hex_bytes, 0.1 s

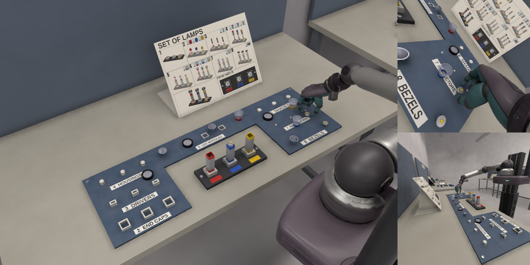R 389 939 1053, 0 100 0, -85 0 52, 16, tips 15 25 124, 16 69 126, 6 43 74, -10 40 66, -22 39 59. Camera 962, -2 70 71, 100 3 0

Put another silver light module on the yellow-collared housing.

7FE80280B800800800E6D800800800800800800800800800800800800800800800
